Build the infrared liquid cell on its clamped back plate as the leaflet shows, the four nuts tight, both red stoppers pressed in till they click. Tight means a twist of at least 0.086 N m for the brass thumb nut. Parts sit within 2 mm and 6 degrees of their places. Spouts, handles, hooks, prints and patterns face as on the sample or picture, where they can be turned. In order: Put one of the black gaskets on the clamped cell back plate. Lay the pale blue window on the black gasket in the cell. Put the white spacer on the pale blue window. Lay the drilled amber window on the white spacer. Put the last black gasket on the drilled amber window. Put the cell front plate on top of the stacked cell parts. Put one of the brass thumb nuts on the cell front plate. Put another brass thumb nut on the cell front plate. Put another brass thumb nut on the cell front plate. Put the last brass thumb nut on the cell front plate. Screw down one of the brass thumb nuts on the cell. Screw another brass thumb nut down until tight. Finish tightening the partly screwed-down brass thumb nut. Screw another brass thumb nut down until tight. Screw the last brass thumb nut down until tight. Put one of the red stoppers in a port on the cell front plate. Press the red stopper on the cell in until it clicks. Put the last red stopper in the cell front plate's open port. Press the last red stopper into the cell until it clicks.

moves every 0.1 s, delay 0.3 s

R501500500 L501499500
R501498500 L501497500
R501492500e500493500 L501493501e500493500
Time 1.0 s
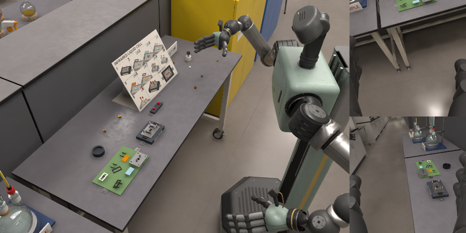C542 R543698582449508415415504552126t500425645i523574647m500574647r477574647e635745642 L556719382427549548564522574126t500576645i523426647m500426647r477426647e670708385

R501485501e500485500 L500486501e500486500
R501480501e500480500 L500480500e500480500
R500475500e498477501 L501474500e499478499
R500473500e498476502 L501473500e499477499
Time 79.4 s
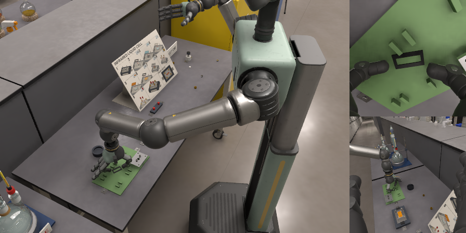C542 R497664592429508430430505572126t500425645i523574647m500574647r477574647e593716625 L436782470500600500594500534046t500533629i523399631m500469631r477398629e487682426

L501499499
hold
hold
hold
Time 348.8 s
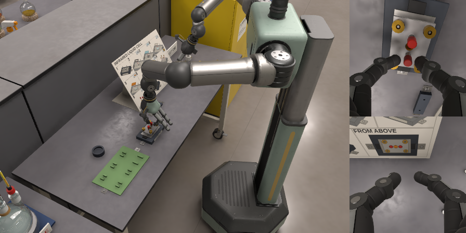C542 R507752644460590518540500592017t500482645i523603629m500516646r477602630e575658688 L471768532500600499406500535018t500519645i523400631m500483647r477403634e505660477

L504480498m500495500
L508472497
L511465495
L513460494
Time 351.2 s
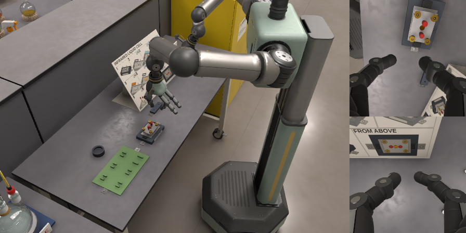C542 R507752644460590518540500592017t500482645i523603629m500516646r477602630e575659688 L480739529499600499406500535030t500525645i523398629m500477647r477398629e509641468

done
